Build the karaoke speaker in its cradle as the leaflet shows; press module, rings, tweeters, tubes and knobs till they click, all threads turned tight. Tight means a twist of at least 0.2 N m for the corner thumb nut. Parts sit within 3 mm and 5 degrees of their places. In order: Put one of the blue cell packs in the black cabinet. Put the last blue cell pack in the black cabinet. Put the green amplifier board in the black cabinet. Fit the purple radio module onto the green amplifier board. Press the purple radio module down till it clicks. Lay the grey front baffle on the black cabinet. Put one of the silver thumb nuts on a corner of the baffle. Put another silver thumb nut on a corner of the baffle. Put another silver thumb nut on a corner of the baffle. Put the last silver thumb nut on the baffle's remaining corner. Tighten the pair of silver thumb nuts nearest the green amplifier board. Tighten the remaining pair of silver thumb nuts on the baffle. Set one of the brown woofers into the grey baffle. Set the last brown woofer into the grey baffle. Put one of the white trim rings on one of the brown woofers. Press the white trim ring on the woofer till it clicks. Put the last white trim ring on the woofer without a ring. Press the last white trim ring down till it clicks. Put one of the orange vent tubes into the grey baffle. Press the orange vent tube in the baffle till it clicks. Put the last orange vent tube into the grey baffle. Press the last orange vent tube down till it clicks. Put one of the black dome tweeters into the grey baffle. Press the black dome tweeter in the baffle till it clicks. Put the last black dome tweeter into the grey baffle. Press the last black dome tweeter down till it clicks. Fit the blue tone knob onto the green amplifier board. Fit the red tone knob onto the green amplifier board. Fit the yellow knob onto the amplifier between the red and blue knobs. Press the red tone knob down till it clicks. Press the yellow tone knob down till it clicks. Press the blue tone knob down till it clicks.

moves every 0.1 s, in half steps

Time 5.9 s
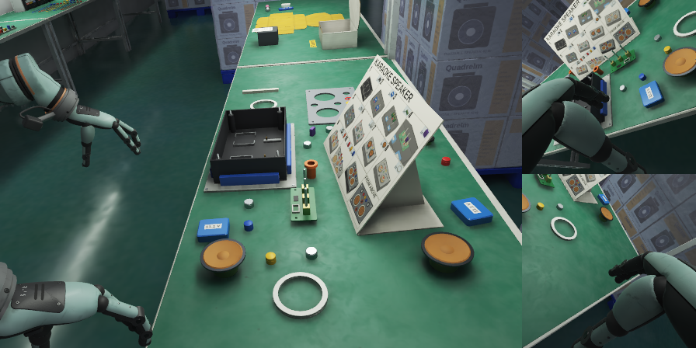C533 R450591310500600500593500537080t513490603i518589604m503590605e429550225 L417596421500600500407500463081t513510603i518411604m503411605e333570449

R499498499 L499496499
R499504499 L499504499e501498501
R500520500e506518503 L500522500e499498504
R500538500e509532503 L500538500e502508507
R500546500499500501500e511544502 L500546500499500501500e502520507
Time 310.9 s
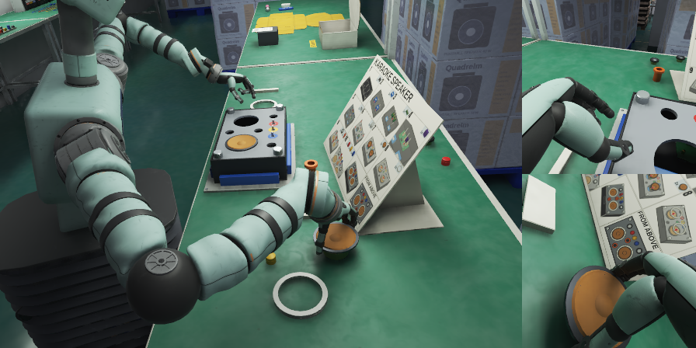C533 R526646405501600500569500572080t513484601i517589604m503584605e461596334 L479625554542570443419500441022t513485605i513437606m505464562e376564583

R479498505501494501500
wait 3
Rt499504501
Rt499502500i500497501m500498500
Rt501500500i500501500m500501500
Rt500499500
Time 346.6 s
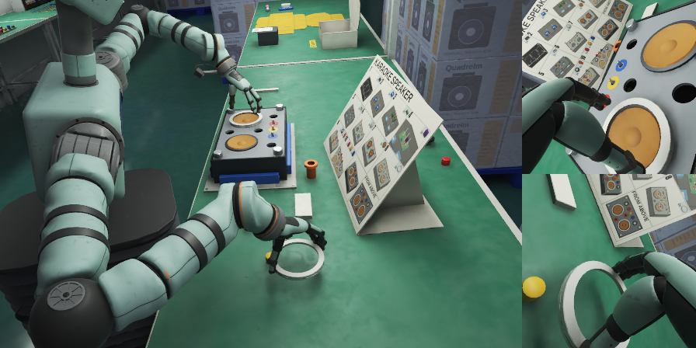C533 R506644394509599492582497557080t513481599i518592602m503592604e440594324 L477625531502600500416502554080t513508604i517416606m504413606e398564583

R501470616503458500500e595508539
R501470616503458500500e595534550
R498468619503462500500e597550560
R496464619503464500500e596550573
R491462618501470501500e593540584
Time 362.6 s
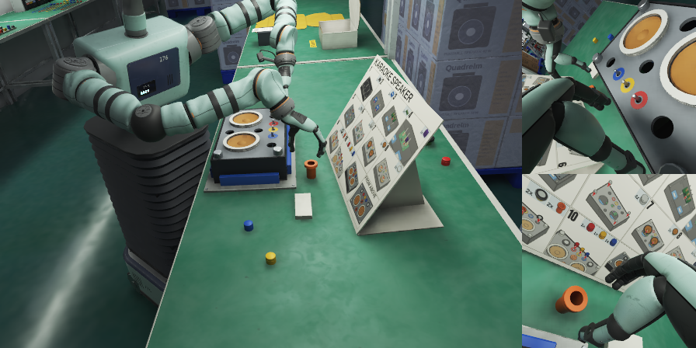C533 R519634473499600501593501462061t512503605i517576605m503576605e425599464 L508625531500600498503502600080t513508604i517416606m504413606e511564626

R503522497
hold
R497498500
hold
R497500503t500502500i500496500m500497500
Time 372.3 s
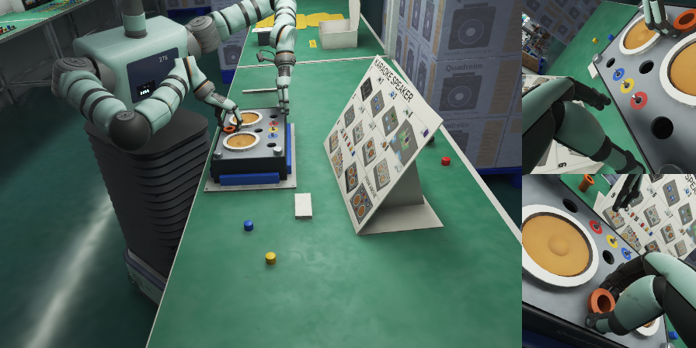C533 R466632514502600497595497469030t513516605i518559606m503560606e416599454 L507625531500600498503502600080t513508604i517416606m504413606e511564626

Rt500498500i500501500m500502500
Rt500497500i500502500m500502500
Rt500493500i500506500m500506500
Rt500492500i500507500
Ri500505500
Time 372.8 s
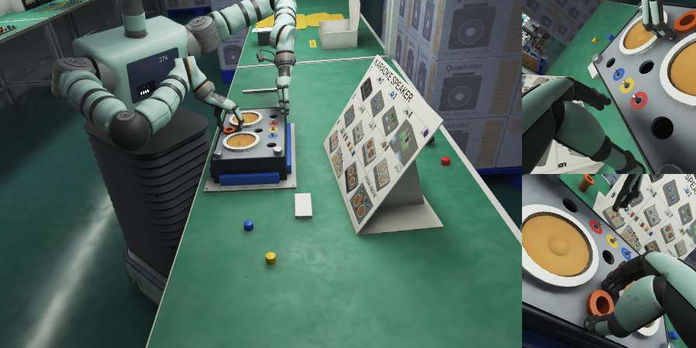C533 R466632514502600497595497469040t513513605i518566606m503565606e416599454 L507625531500600498503502600080t513508604i517416606m504413606e511564626

hold
R494498500t500495500
R493484499503500500500t500495500
R494472497506500500500
R494476497t500499500e496496496
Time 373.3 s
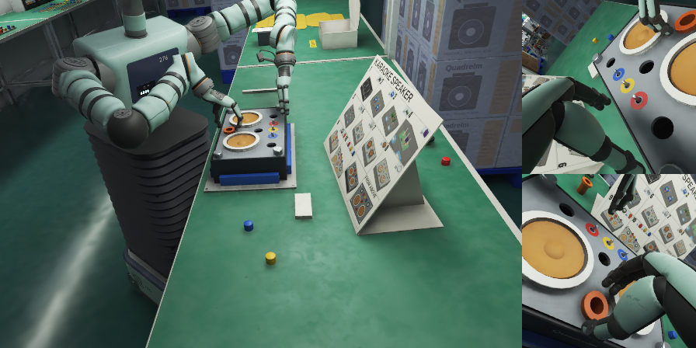C533 R466629514502600499595498469046t513508605i518567606m503566606e415597453 L507625531500600498503502600080t513508604i517416606m504413606e511564626

Rt500503500
Rt500504500
hold
hold
hold
Rt500505500i500494500m500494500
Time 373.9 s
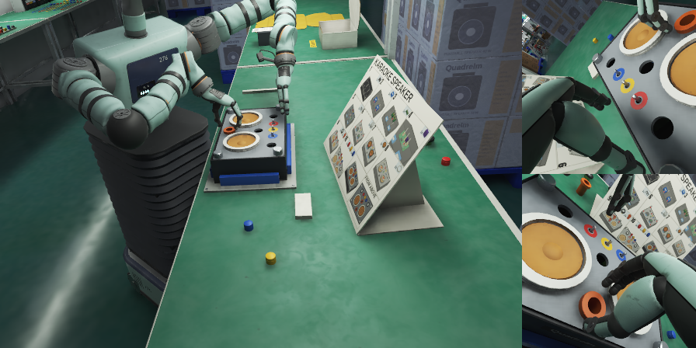C533 R466629514502600499595498468042t513512605i518566606m503566606e415597453 L507625531500600498503502600080t513508604i517416606m504413606e511564626

Rt500511500i500488500m500488500
Rt500512500m500492500
Rt500504500m500494500
Rt500504500
Rt500503499i499496499m500497499
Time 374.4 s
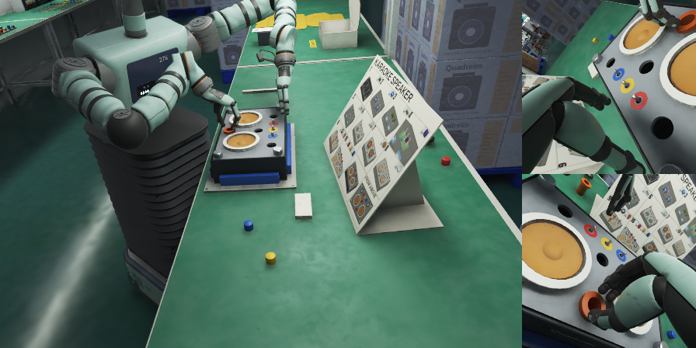C533 R466629514502600499595498468020t513522605i518555606m503555606e415597453 L507625531500600498503502600080t513508604i517416606m504413606e511564626

R497502500t501512497i499492498m500495498
R497510500t500502499i500499499m500499499
R497514500t500498501i500503501
R497512500m500502501
R497516500
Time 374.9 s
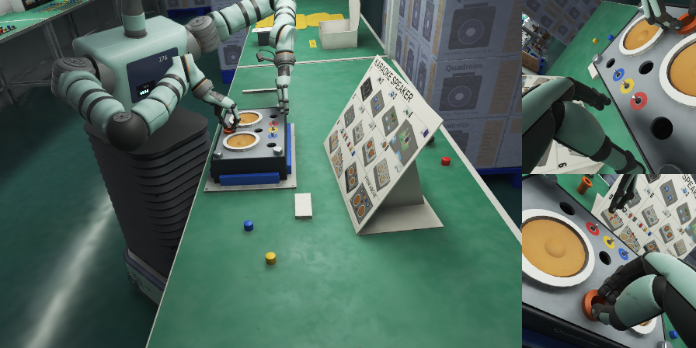C533 R466630514503600499595497468011t513528603i518552605m503553605e415599453 L507624531500600498503502600080t513508604i517416606m504413606e511564626

R497524500t499495502i500504501
R499526499t499494502
R499526499t499493502m500502501
R499514499t499492502i501505501
R499494499t499491502
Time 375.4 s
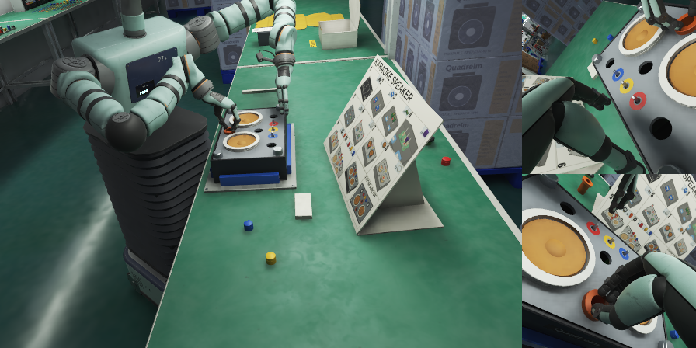C533 R466630514502600499595498468012t513528604i518553605m503554605e414599453 L507625531500600498503502600080t513508604i517416606m504413606e511564626

R499484499t498490502
R496484502i500502500
Rt500501500i500498500m500499500
Rt501504500
hold
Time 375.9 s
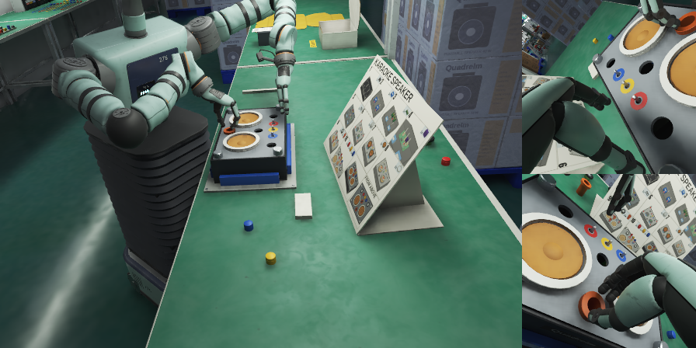C533 R465628514502600499595498469019t512523605i518555606m503554606e415596453 L507624531500600498503502600080t513508604i517416606m504413606e511564626

hold
Lt500501500i500497499
Lt500502500i500496499m500499500
Lt500502499i501495498m500498499
Lt500502499m500497499
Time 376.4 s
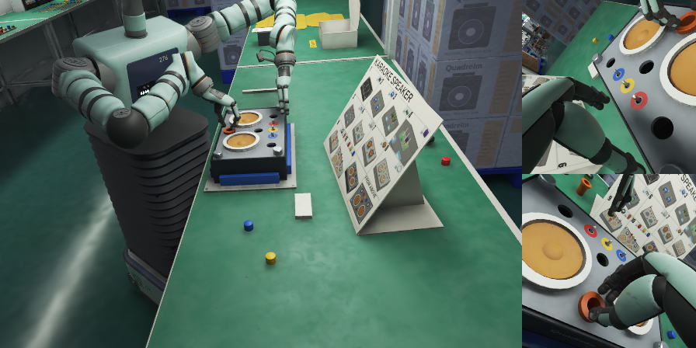C533 R466629514502600499595498468017t513524605i518554606m503554606e415596453 L507625531500600498503502600081t513509604i518412605m504412605e511564626

Lm500498500
Li500499500
hold
hold
hold
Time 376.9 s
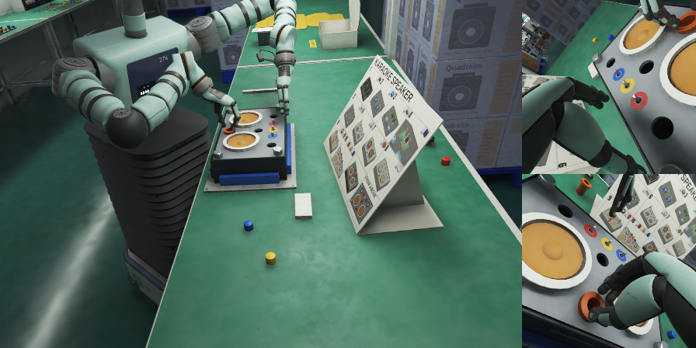C533 R466629514502600499595498468017t513524605i518554606m503554606e415596453 L507625531500600498503502600081t513510603i518411604m504410605e511564626

R497482500 L519502504500486500500t500490501i500505501m500506499
R497470500e503484500 L541506508500472500500i500511501m500511500
R497478500e501492501 L567510513500458500500t500491501i500511501m500512500
L585516517501444499500t500495500i500505500m500505500
L595518518501438499500i499500500m499500500
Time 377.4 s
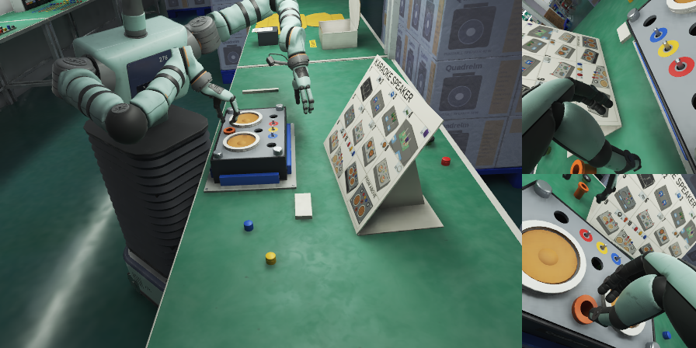C533 R466625514502600499595498468017t513524605i518554606m503554606e416594453 L525628534500600499466501594064t513499604i518422606m504422605e510565628

L598516518500434500500t500489500i500504500m500502500
L600516519501434499500t500499500i500502500
L600518519501434499500
L598518518501436499500m500501500
L591516517501442499500
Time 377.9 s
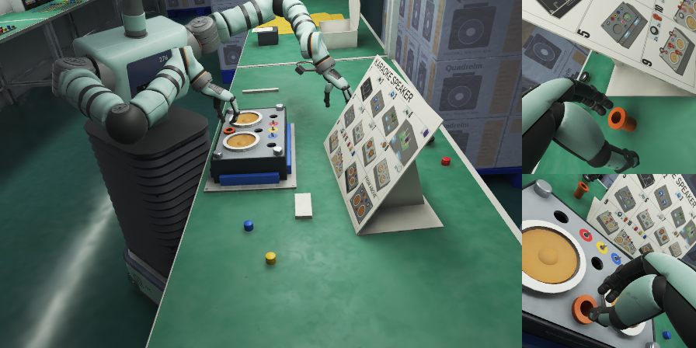C533 R466625514502600499595498468017t513524605i518554606m503554606e416594453 L552634539499600500418500557060t513497604i518424606m504424605e513568623

L570510513501454499500
L547506508500466497500e510504471
L523502505500482497500
R496496502
L497496500
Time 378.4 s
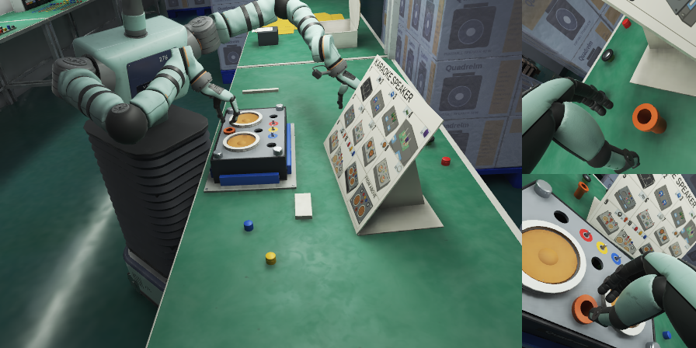C533 R466625514502600499595498468017t513524605i518554606m503554606e416593453 L562636541500600500408500539060t513497604i518424606m504424605e515569618

hold
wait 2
L496496499
L494494497
hold
L499496499
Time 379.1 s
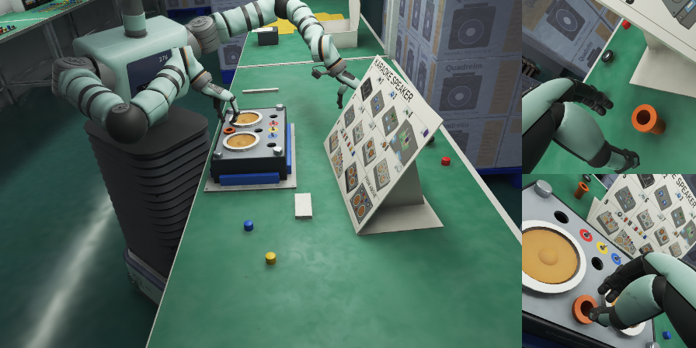C533 R466625514502600499595498468017t513524605i518554606m503554606e416593453 L561635541500600500408500539060t513497604i518424606m504424605e515569618

hold
hold
L492510482t500493500i500504500m500505500
L489526465
L490536466500498500500i500504500m500505500
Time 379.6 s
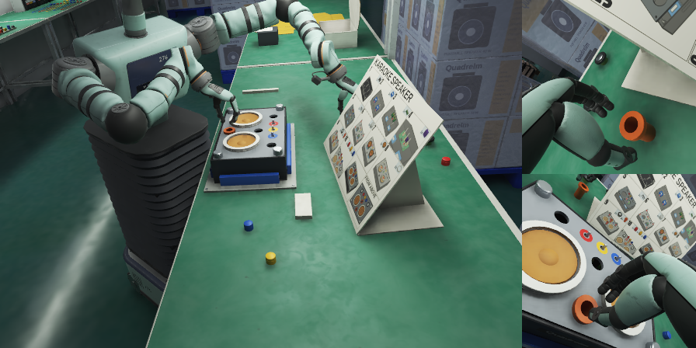C533 R466625514502600499595498468017t513524605i518554606m503554606e416593453 L561640536500600500408500539051t513492604i518428606m504428605e516571614

L494538478t500495500i500504500m500505500
L495522490t500495500i500504500m500505500
Li500504500m500505500
Lt500496500i500504500m500505500
Lt500497500i500505500m500505500
